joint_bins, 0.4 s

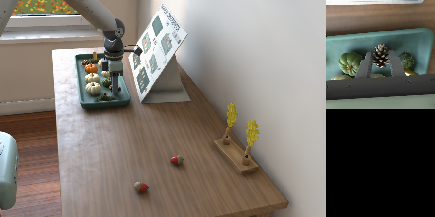R joints 39 37 -22 100 18 46 22, 342 -437 35, 0 0 -100, -100 3 0, 31. Torso joints 390. Camera -767 -252 635, 81 -28 -52, -29 -96 6

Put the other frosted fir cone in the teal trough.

129 130 129 129 129 125 127 106 128
